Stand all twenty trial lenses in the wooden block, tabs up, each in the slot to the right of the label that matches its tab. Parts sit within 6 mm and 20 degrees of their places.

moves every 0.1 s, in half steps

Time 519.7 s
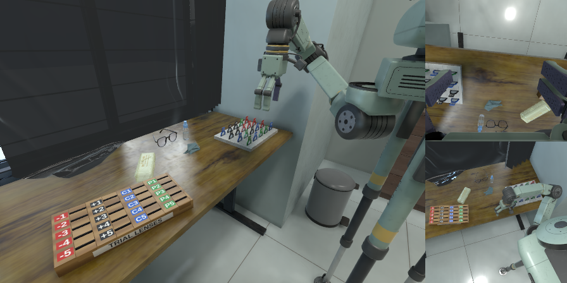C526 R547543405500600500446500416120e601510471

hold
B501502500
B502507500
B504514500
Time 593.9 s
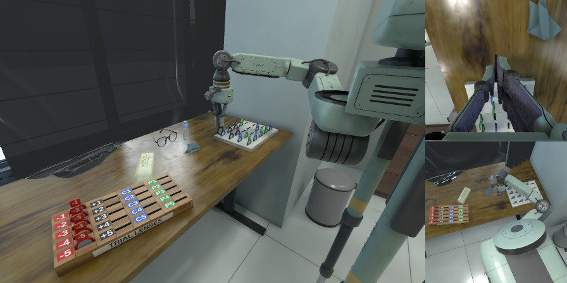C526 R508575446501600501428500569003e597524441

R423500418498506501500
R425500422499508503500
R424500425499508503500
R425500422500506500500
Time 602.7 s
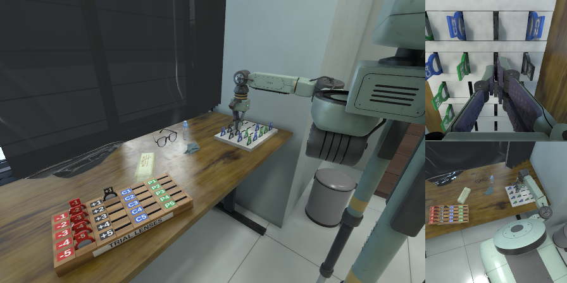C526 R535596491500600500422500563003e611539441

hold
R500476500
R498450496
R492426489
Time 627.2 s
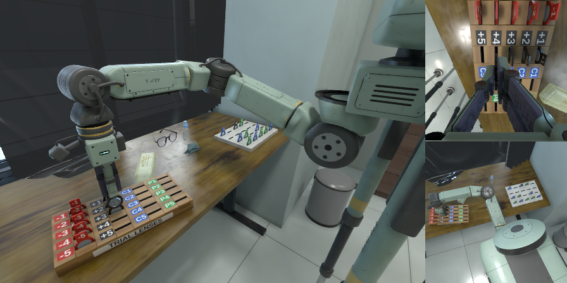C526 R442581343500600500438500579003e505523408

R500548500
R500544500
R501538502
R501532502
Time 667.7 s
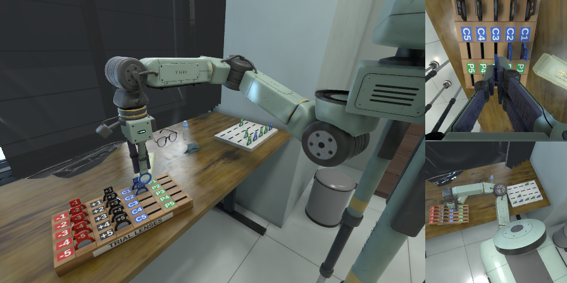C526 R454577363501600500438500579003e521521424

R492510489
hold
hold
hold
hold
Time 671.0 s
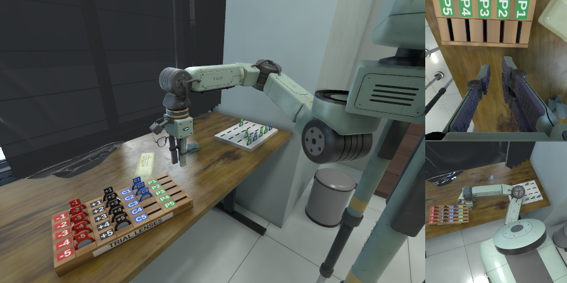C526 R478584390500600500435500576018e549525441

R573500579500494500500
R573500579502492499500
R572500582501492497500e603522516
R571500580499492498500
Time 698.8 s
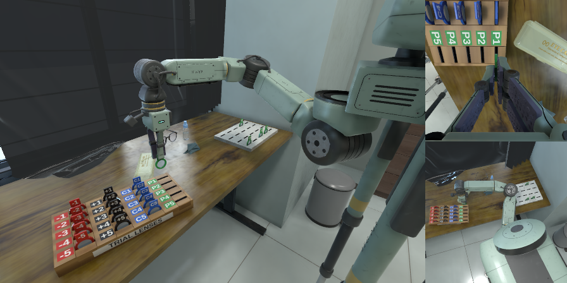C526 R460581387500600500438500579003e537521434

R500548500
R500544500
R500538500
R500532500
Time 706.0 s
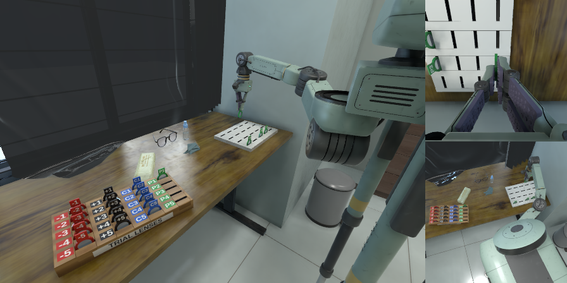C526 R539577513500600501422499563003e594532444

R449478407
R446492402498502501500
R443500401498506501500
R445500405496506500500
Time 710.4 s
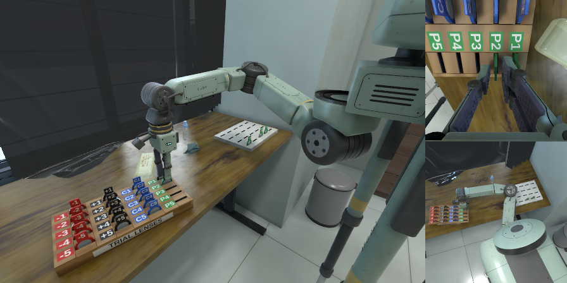C526 R465593382500600500438500579018e537527436

hold
hold
hold
hold
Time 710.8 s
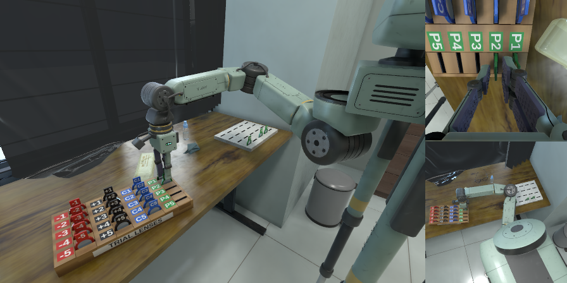C526 R465593382500600500438500579018e537527436

R504480503
R511460512
R533458537
R556468559
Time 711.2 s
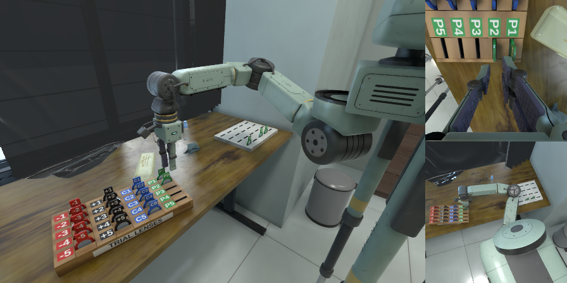C526 R470586387500600500438500579018e542524438

R567482571
R571492575500498500500
R570500574499496498500
R572502577501496497500
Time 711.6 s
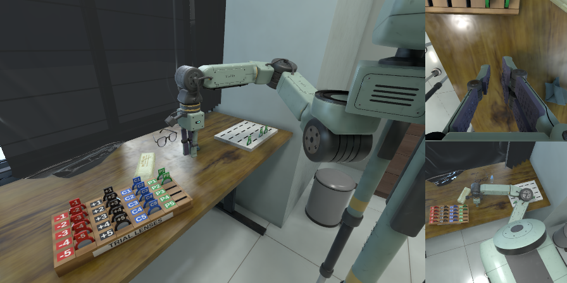C526 R484584402499600500437500578018e564524444

R571500575502496499500
R571500575500494500500
R572500577499494498500
R572500577501492497500
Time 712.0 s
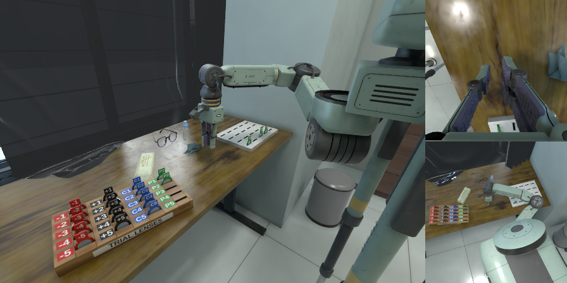C526 R502584421500600500433500574018e586528445

R572500577502492499500
R571500575500494500500
R570500576500492500500
R570500576502492499500
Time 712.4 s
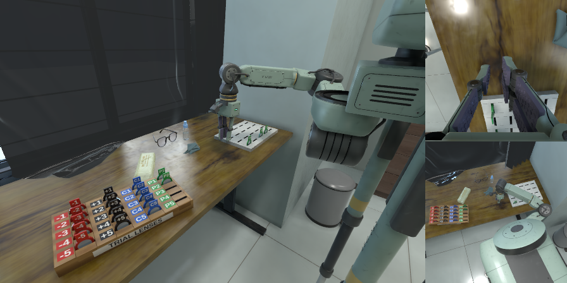C526 R516584436499600500429500571018e606532441

R570500574501492497500
R570500574501494497500
R572500577502494499500
R572502577500494500500
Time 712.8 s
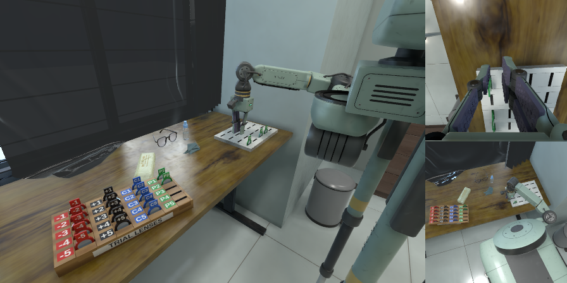C526 R534584454499600500425500566018e620535435

R572500577500494500500
R571500575502494499500
R572500577502496499500
R570500576502496499500
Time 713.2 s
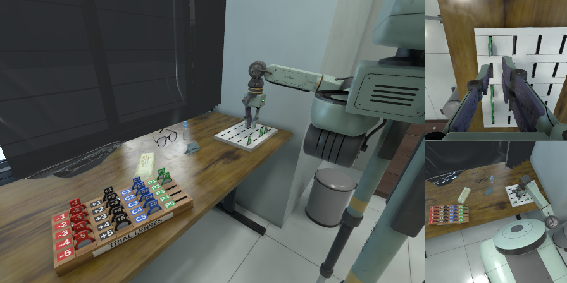C526 R550584471499600500423500564018e628538430

R571500575
R571500575
R571502575
R566506574
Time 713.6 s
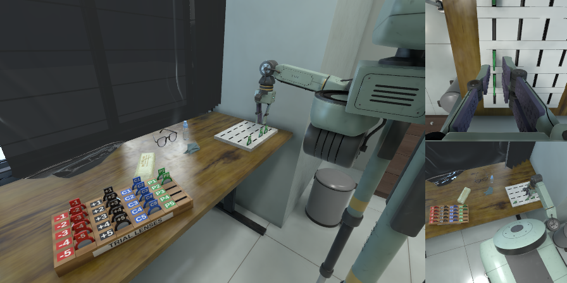C526 R565585488499600500422500563018e631539428

R559514564
R547518550
R528522533
R513522516
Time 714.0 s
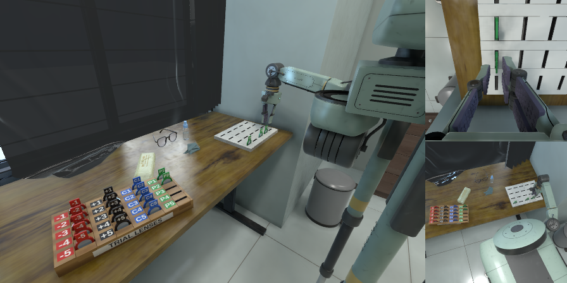C526 R574588497499600500422500563018e631541428

R504514507
hold
hold
hold
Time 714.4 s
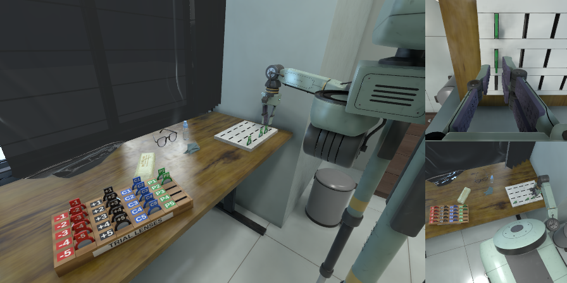C526 R575590498500600500422500563018e631542429

R500512500
R500526500
R498528501
R499522498500500500482
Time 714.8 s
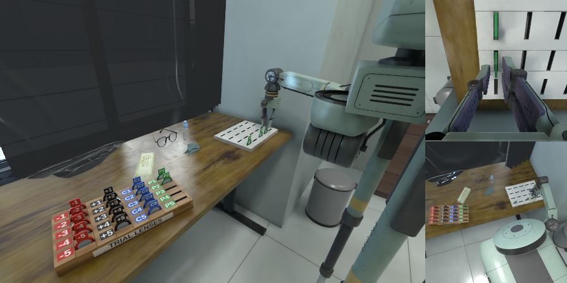C526 R574595498500600500422500563018e632544429

R499514498
R500508500
hold
R500502500
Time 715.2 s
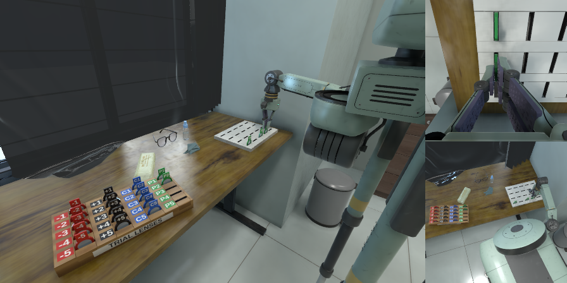C526 R574596498500600500422500563003e632545428

hold
hold
hold
hold
R500476500
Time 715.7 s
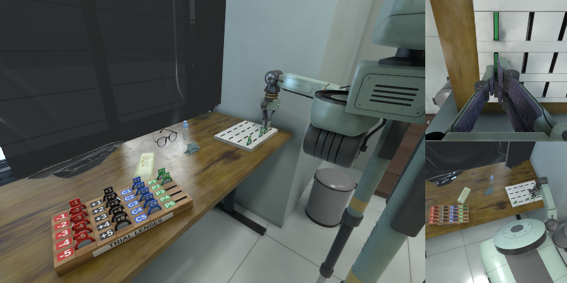C526 R574596498500600501422500563003e632545428

R499448498
R492424489
R478414475e493436495
R459430452e495438491
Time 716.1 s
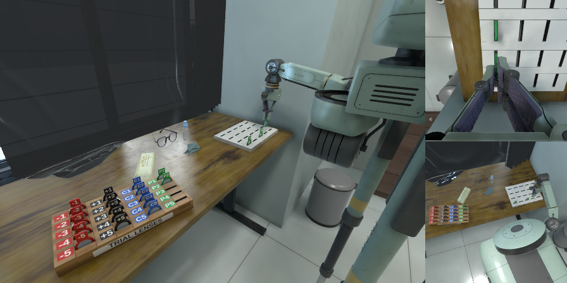C526 R572581495500600501422499563003e631535428

R441454431
R432478418497502499500
R428492416497504499500
R428498416498504501500
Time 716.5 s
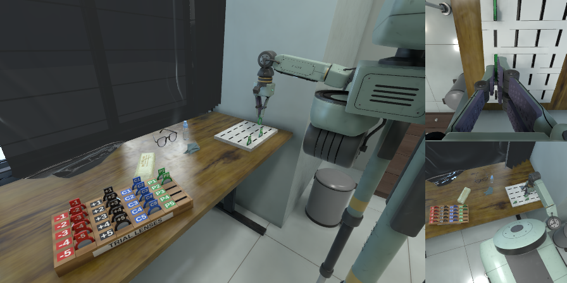C526 R558575479501600501423500564003e630529427

R426500415498506501500
R426502415498506501500
R427502417498506501500
R428500414499508503500
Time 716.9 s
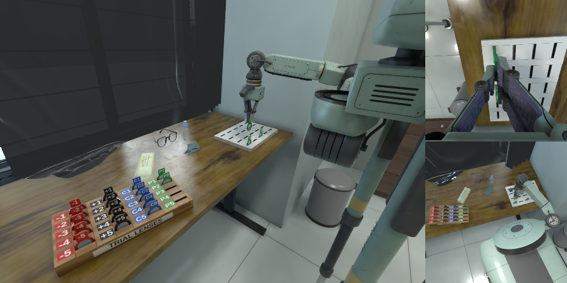C526 R542575460501600501426500567003e626526429

R428500414499508503500
R428502416498508501500
R427502417498508501500e443494530
R427500417498508501500
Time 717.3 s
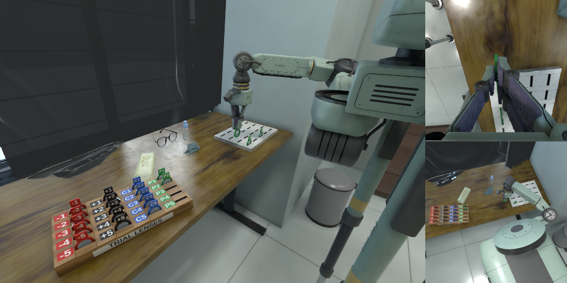C526 R526575441501600501430500572003e616523434

R428500416498508501500
R428500414498508501500
R428500418499508503500
R428500418499506503500e414492521
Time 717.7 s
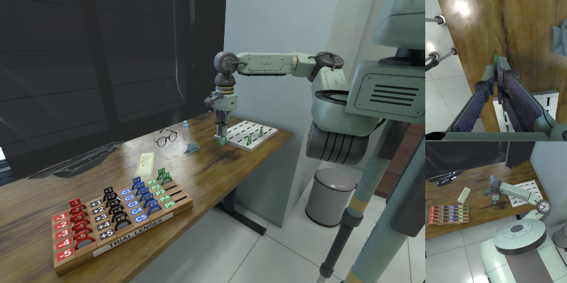C526 R510575422500600500435500576003e599517439

R428500416498506501500e400514525
R428500416500504500500e392520523
R428500418500504500500
R427500417
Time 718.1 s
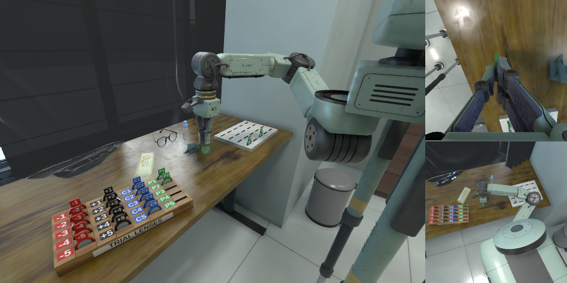C526 R494575404501600500438500578003e575519443

R426500415e390502492
R428502416e388518489
R430504419e394510479
R440506430e414500473
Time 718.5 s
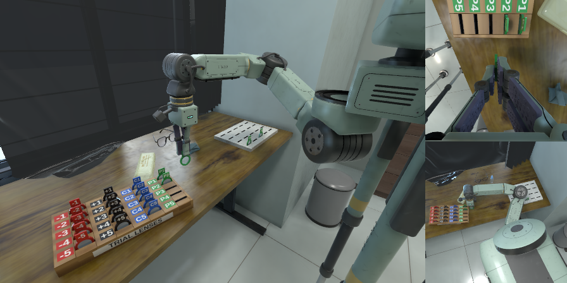C526 R478575385501600500438501579003e550519439

R450508443
R463510460
R478512475
R492508489
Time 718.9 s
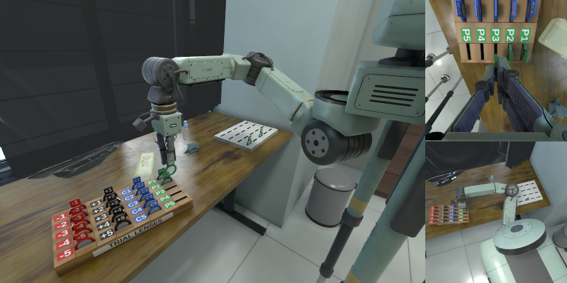C526 R470578376501600500438500579003e538519434

R498504496
hold
hold
R501520502
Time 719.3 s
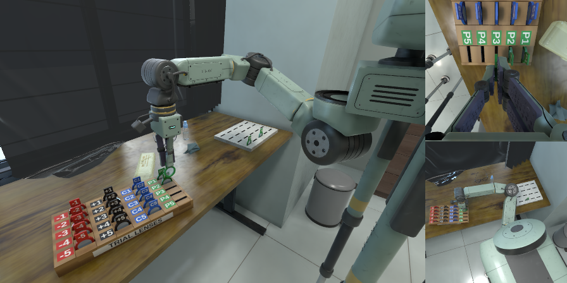C526 R470578375500600500438500579003e538519434

R501540502
R498546501
R500542500
R500538500
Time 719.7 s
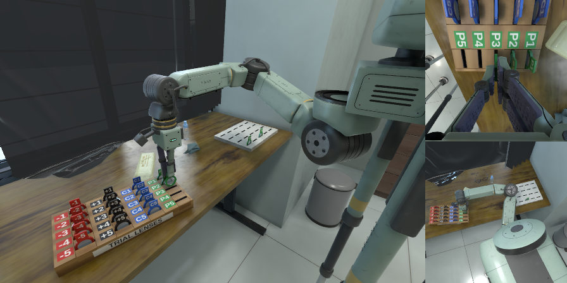C526 R470587375500600500438500579003e537523435

R500532500
R500524500
R500516500501500502512
R500508500
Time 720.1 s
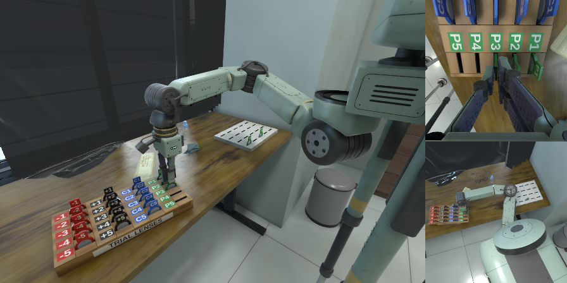C526 R470593375500600500438499579009e537526436

R500504500500500500500
hold
hold
hold
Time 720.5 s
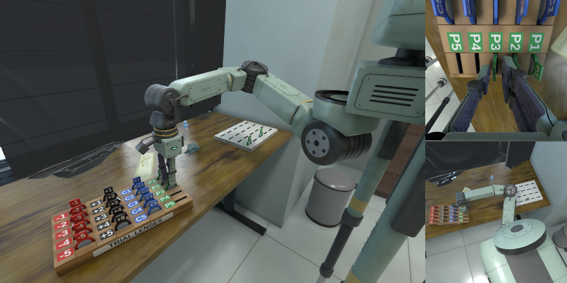C526 R470593375500600500438500579018e537526436

hold
hold
hold
hold
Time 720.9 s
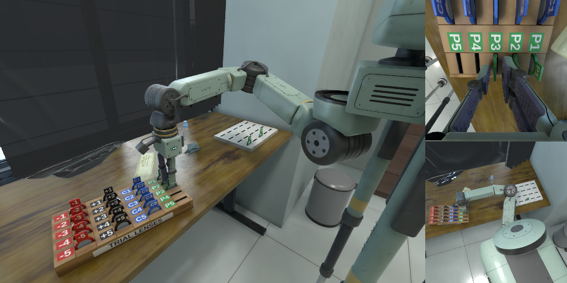C526 R470593375500600500438500579018e537526436

hold
R501496502
R505478506
R514460513
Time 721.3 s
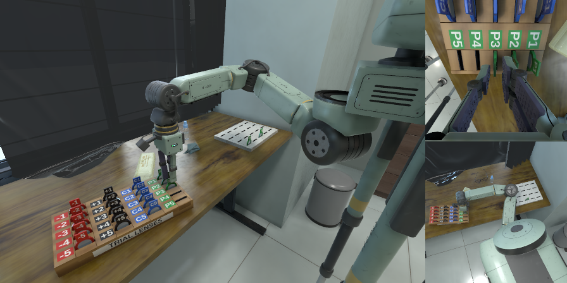C526 R470590376500600500438500578018e538525436

R535460540
R558470567
R570484581500498500500
R571494583
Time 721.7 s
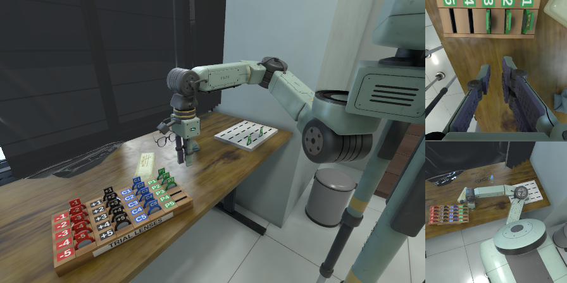C526 R483584391499600500437499578018e555523441

R572498586499496498500
R572500584499494498500
R572502584500492500500
R573502583502492499500
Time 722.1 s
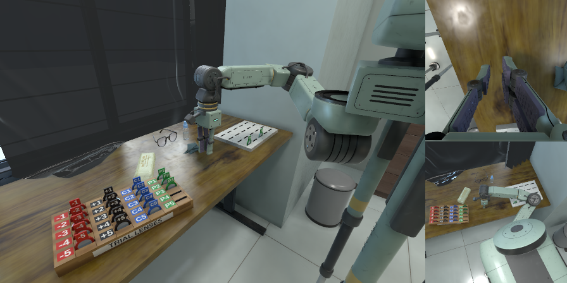C526 R499584410499600500434499575018e580527445

R573500583501492497500
R572500584501492497500
R572500584500492500500
R572500584500490500500
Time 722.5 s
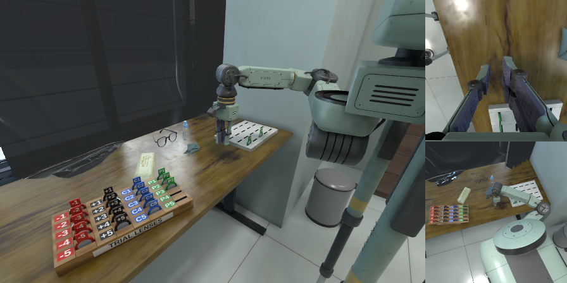C526 R513584426499600500430500571018e602532442

R572500584501490497500
R571500583501492497500
R572500584502494499500
R572500586502492499500
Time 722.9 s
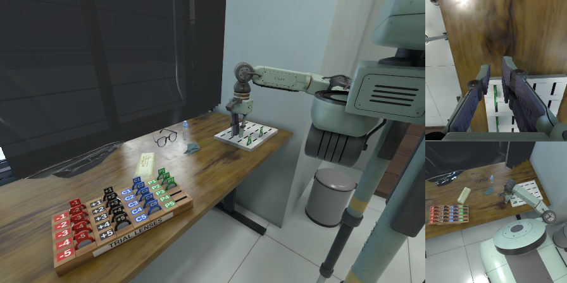C526 R531584447499600500425500566018e619537436

R571500583e546496471
R572500584502496499500e544480468
R571500583502496499500e535486472
R571500583502496499500
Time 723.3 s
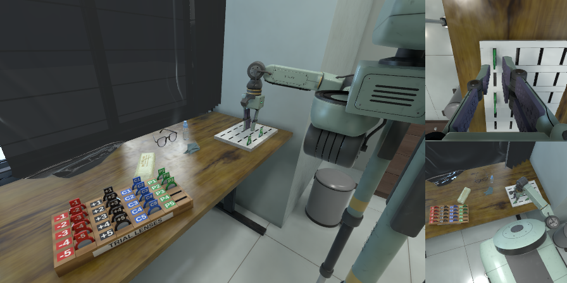C526 R547584465500600500422500563018e628536430

R572502586
R570506581
R560512570
R548516556
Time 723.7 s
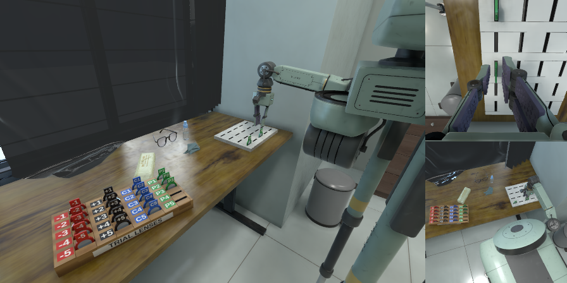C526 R562586482500600500422500563018e632538427

R532522540
R515522519
R506514508
R501504502
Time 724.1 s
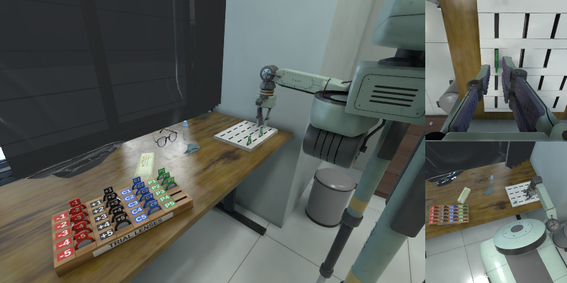C526 R565590486500600500422500563018e633540427

hold
hold
R497512499
R497524499
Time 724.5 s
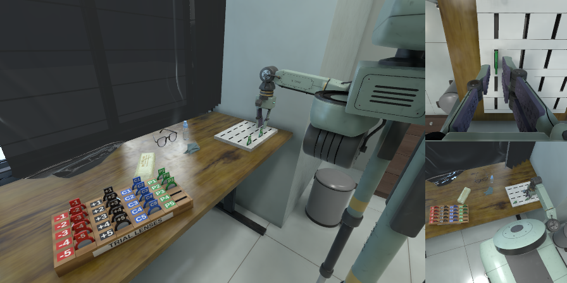C526 R565592486500600500422500563018e633541427

R500528500498500501500
R500522500498500501482
R500514500
R500508500
